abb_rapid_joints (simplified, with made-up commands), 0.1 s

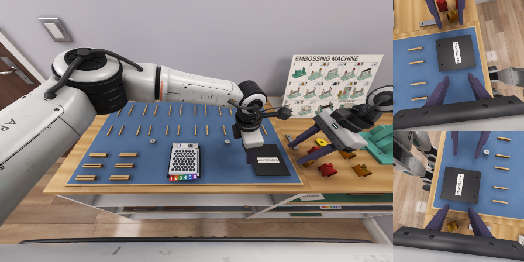R joints 92 81 -101 101 -75 75 -73, 404 -383 918, 0 30 -95, 100 0 0, 60. L joints 95 -10 -105 75 -78 60 -7, 403 -194 922, 0 -28 -96, -100 0 0, 60. Torso joints 390. Base. Head 0 50. Camera 147 0 1355, 64 0 -77, 0 -100 0
T_ROB_R: MoveAbsJ [91.7,80.9,-100.8,101.0,-74.7,75.2,-73.4], v10, fine, tool0;
T_ROB_R: g_MoveTo 60.5;
T_ROB_L: MoveAbsJ [95.4,-10.4,-104.7,75.0,-78.5,60.2,-7.2], v10, fine, tool0;
T_ROB_L: g_MoveTo 59.7;
Set_torso [390.1];
Set_base [0.0,0.0,0.0];
Set_head [0.0,50.1];

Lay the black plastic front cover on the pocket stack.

T_ROB_R: MoveAbsJ [91.7,80.9,-100.8,101.1,-74.8,75.2,-73.2], v10, fine, tool0;
T_ROB_L: MoveAbsJ [94.9,-10.7,-105.1,74.7,-79.1,59.4,-6.8], v50, fine, tool0;
Set_base [-0.1,0.0,0.0];
Set_head [0.1,50.0];
